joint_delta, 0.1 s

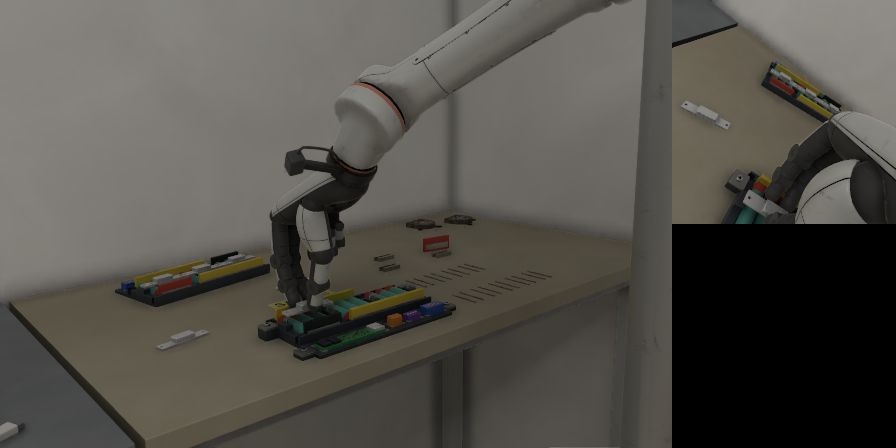R joints -57 1 117 -28 31 23, 379 464 858, 0 1 -100, 75 66 0, 11, tips 21 48 177, 34 80 178, 9 81 178, -14 58 86, -30 57 78. Torso joints 334. Base. Camera -518 355 1149, 98 7 -21, 7 -100 -3

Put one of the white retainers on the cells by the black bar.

R499503501497496505489t501507498i499497499m500497499r500500500l501500501 B500500500
